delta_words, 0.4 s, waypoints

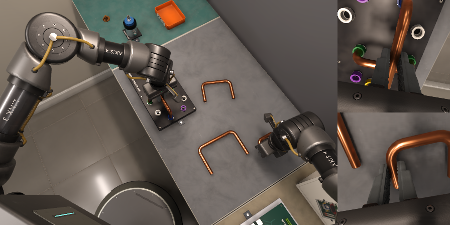R 342 868 164, -1 100 0, 88 1 48, 13. L -41 803 351, 0 100 0, -86 0 -50, 13. Base. Camera 1745, -2 94 34, 100 2 0

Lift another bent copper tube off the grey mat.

R left 67 up 52 away 15 tipnear 1 ccw 17 tipleft 15 close 13 L up 2 away 1 tipaway 0 open 11 B500500500
